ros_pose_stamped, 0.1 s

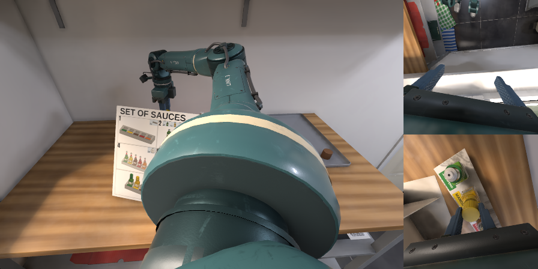R 356 -692 1019, 2 0 -100, 5 -100 0, 34. L 459 189 1254, 0 0 -100, 0 100 0, 110. Base. Head -76 36. Camera 51 -85 1398, 20 -78 -59, -97 -25 0
right_pose: {position: {x: 0.3560, y: -0.6922, z: 1.0188}, orientation: {x: 1.000, y: 0.024, z: 0.008, w: 0.001}}
right_gripper: {position: 0.0336}
left_pose: {position: {x: 0.4590, y: 0.1887, z: 1.2541}, orientation: {x: -0.001, y: -1.000, z: 0.001, w: 0.000}}
left_gripper: {position: 0.1100}
base: {forward: 0.0000, left: 0.0000, turn_left: 0.000}
head: {pan: -1.322, tilt: 0.633}

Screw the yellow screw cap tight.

right_pose: {position: {x: 0.3561, y: -0.6932, z: 1.0179}, orientation: {x: 0.971, y: -0.238, z: 0.007, w: 0.003}}
right_gripper: {position: 0.0238}
left_pose: {position: {x: 0.4590, y: 0.1887, z: 1.2540}, orientation: {x: -0.001, y: -1.000, z: 0.002, w: 0.000}}
